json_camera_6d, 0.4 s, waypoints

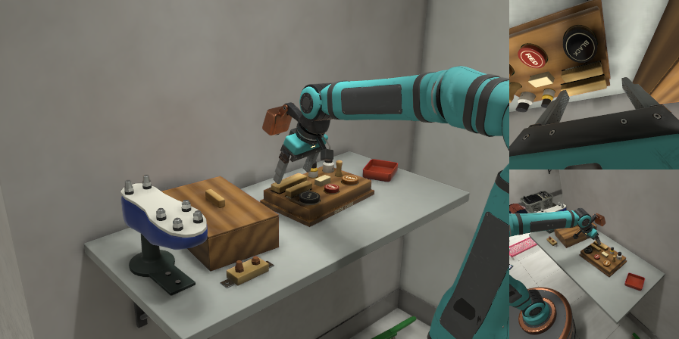R 99 7 1373, -25 73 63, -75 27 -61, 98. Camera 640, -2 -92 -38
{"arm": {"position": [0.099, 0.007, 1.373], "rotation": [0.615, 0.627, -0.479, -0.747, 0.268, -0.608], "gripper": 0.098}}

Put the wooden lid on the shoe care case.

{"arm": {"position": [0.016, 0.001, 1.311], "rotation": [0.560, 0.651, -0.513, -0.794, 0.243, -0.558], "gripper": 0.050}}
